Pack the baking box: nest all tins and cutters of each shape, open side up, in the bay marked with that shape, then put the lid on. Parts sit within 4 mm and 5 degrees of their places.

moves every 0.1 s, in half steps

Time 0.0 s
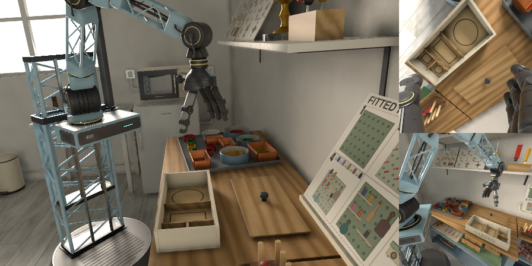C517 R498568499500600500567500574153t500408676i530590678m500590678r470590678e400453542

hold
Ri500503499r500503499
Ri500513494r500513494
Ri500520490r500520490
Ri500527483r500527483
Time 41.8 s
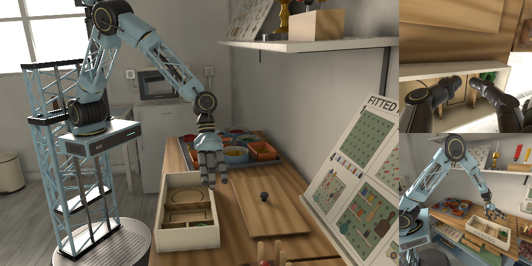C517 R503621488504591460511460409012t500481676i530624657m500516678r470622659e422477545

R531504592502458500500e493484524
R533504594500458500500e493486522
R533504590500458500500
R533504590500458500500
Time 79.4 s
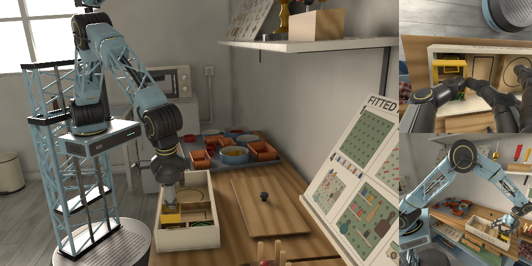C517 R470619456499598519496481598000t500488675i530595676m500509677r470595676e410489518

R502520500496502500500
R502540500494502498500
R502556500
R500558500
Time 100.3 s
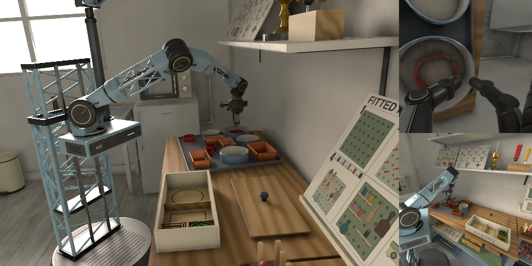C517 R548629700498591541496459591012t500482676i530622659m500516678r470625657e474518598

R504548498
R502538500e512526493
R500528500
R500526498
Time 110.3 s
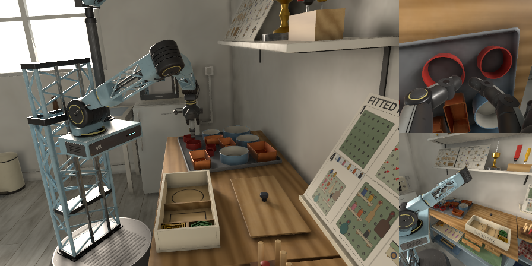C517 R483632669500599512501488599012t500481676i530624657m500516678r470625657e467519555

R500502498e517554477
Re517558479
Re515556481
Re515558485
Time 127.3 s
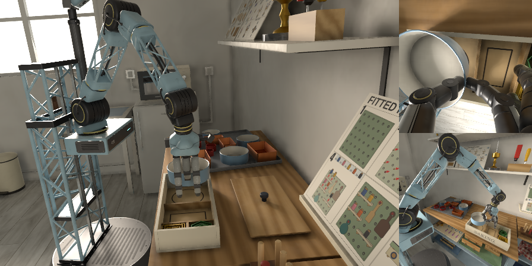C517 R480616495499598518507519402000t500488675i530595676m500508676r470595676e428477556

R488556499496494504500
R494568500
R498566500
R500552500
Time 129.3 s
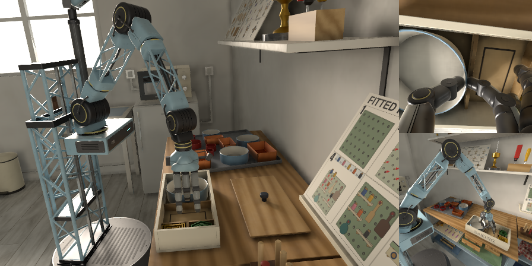C517 R479636495499600496509496401001t500486675i530595676m500510677r470595676e436480561

Rt500498499m500502499
Rt500497500
Rm500502499
Rt500499500m500501500
R500498500i500505497m500502501r500505497
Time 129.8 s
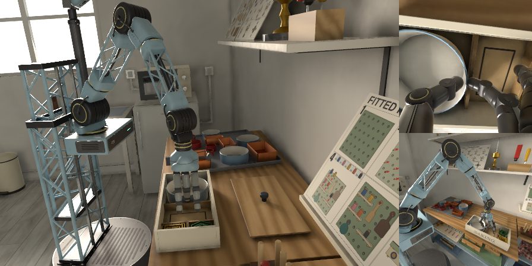C517 R479636495499600496509496401006t500484674i530595676m500513676r470595676e436480561

R500490500t500499501i500516491m500502501r500516491
R500478500t500498501i500517491m500503501r500517491
R500466500i500520487r500516490
R500460500t500498501i500515489m500502501r500514490
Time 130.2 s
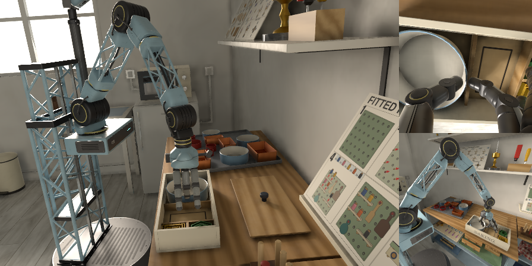C517 R479632495499600496509496401009t500483675i530613666m500515677r470612667e434478563

R500472500i500511492r500511491
Rr500508494
Ri500503498
Rr500502498
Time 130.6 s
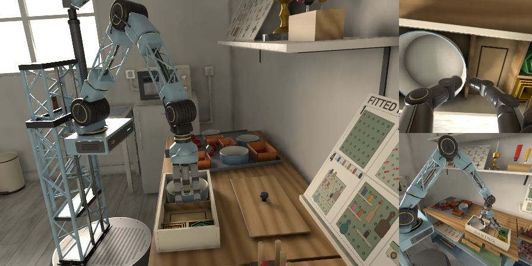C517 R479628495499600496509496401011t500482676i530624657m500516678r470624657e432476564

R498496500t500498500m500502500
R498486498t500494500m500505500
R498472494498500500500t500491500m500509500
R497466476496500500500t500489500i500502498m500511500
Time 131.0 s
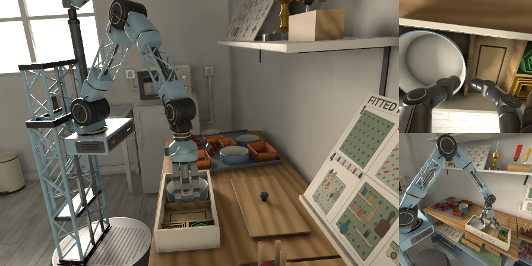C517 R479626495499600495509495401021t500477676i530623658m500521678r470624657e431475565

R493470453492500500500t500489500m500511500
R490480433490502499500t500488500m500511500
R486488423488502499500t500488500m500511500
R489492419488502499500t500488500m500512500
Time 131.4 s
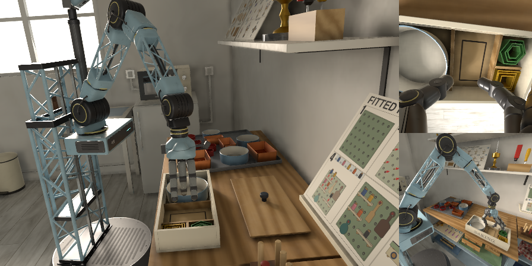C517 R477621482500599489508489401048t500464676i530623659m500535678r470624657e430475563

R487492419486502499500t500488500m500512500
R487490419486502497500t500488500m500512500
R487490421486502497500t500488500m500511500
R489492419486502499500t500488500m500511500
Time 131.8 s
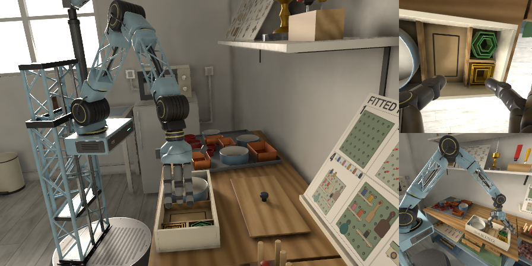C517 R475619466501598481507480402076t500450676i530623659m500549678r470624657e431478558

R489494419486502499500t500487500m500511500
R487492419486502499500t500487500m500512500
R485490419486502499500t500488500m500512500
R489494421486502499500t500488500m500511500
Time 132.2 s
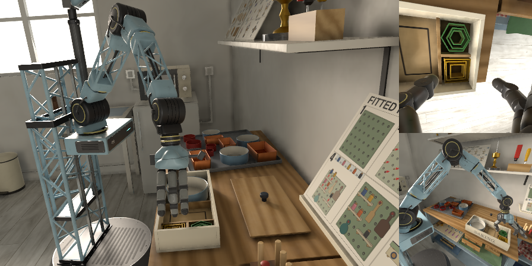C517 R473618449501596472505472404105t500436676i530623659m500563678r470624657e433482553

R490496425486500499500t500488500m500511500
R488502431488500499500t500487500m500511500
R488504437488502499500t500488500m500511500
R493506451490502497500t500490500m500511500e513520485
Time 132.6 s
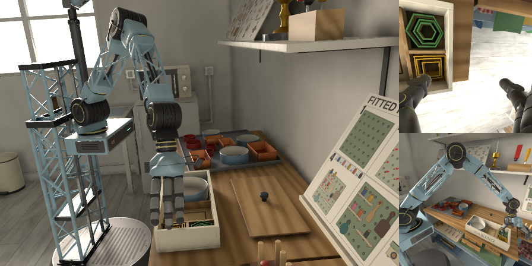C517 R471617434501593464505464407133t500421676i530623659m500577679r470624657e434486547

R496508466492500500500t500491500m500511499
R497504482t500493501m500509500
R498502494498500500500
Rt500494499m500502500
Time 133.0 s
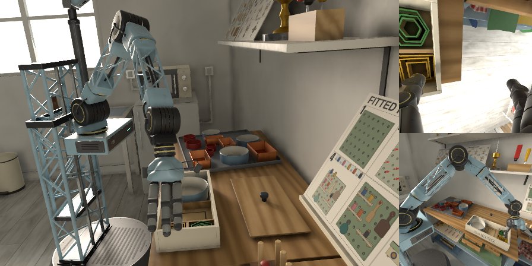C517 R470618429501592462504462408153t500411677i530623659m500590678r470624657e436489545

hold
R500502500
R498516500
R498532502
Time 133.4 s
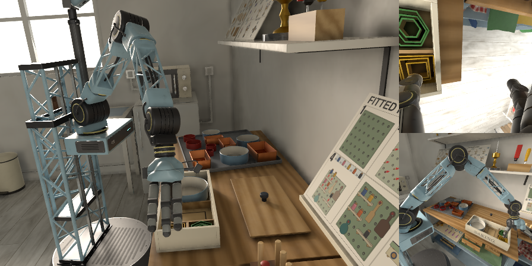C517 R470619429502592461504461408153t500407676i530623659m500590678r470624657e436489545

R498542502e515520491
R500540502e517520491
R500538500e515520489
R500538500e511518489
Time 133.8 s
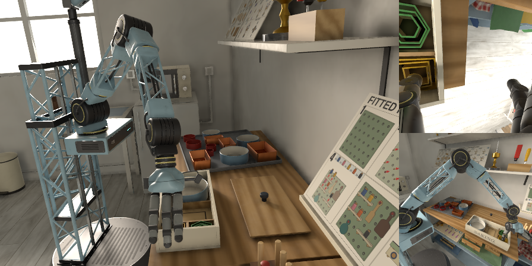C517 R470628429501592461504461408153t500407676i530623659m500590678r470624657e439493543

R500538500e515522491
R500534502e514520493
R501522510
R499508520
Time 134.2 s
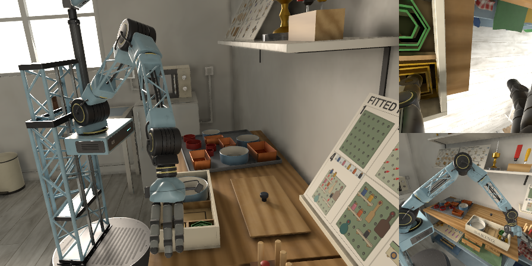C517 R470635430501592461504461408153t500407676i530623659m500590678r470624657e442497542

R498500526
R499498524
R499498514
R500500504
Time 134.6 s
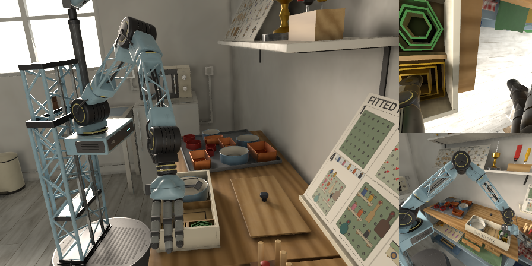C517 R470634434502592461504461408153t500407676i530623659m500590678r470624657e442495545

R501500486
R502500472
R500500466
R500500468e503518482
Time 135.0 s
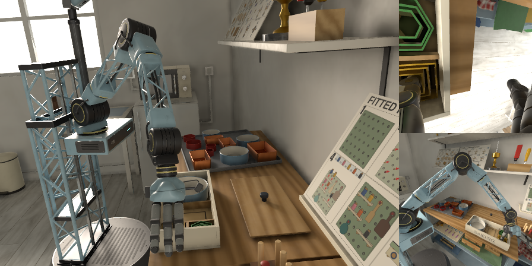C517 R470635430501592461504461408153t500407676i530623659m500590678r470624657e442497542

R501500480e505512490
Re504504498
R500498508
R499498518
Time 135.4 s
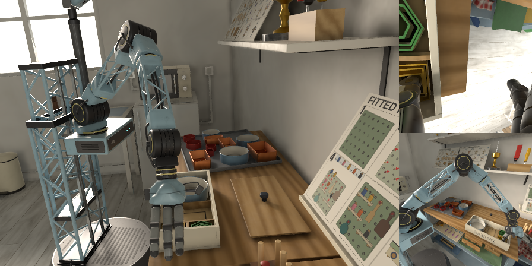C517 R470635428501592461504461408153t500407676i530623659m500590678r470624657e443498541

R501500524
R501500520
R499500514
hold
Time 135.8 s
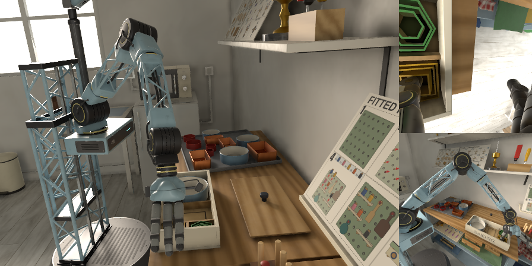C517 R470635432502592461504461408153t500407676i530623659m500590678r470624657e443496543

R500500498
R500496494
R500476494
R500452498
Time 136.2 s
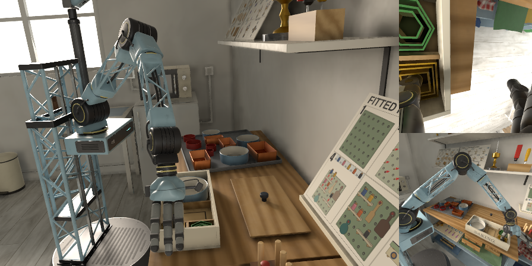C517 R470633431501592461504461408153t500407676i530623659m500590678r470624657e442496544

R500438500
R498442500
R498464500
hold
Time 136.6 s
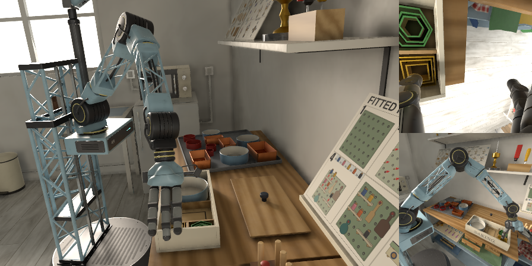C517 R470622431502592461504461408153t500407676i530623659m500590678r470624657e439490547

R502500502
hold
R500498500
hold
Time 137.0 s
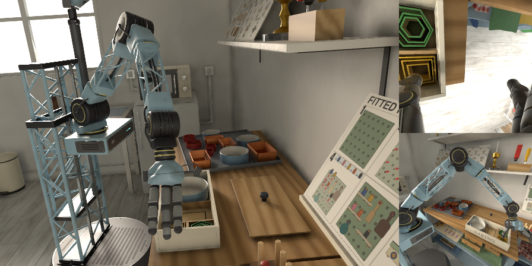C517 R470622431502592461504461408153t500407676i530623659m500590678r470624657e440490547

R500486502
R504462508
R514452535502496500500
R528464574506490500500
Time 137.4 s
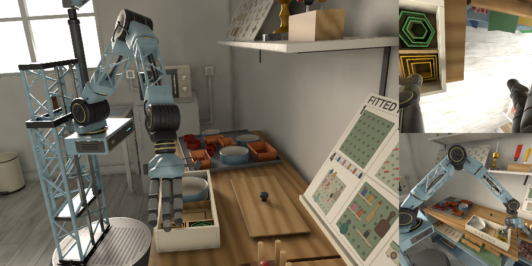C517 R471616434502592462505462408153t500407676i530623659m500590678r470625657e438487551

R542488607508486500500
R547500621508484500500
R549506623508484500500
R549506623508484502500
